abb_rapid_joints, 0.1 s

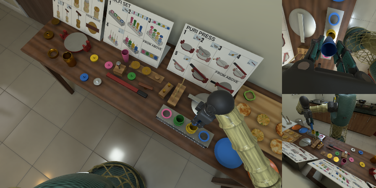R joints 145 101 61 132 -79 -114 -15, 419 -515 213, 1 2 -100, -77 63 0, 39. Torso joints 557. Base. Camera 207 -256 1043, 38 1 -93, -1 -100 -1
MoveAbsJ [144.5,101.4,61.4,131.7,-79.2,-113.9,-15.2], vmax, fine, tool0;
g_MoveTo 39.2;
Set_torso [556.7];
Set_base [0.0,0.0,0.0];

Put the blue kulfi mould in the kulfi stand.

MoveAbsJ [135.3,103.7,70.6,132.1,-80.2,-115.0,-18.3], vmax, fine, tool0;
g_MoveTo 34.9;
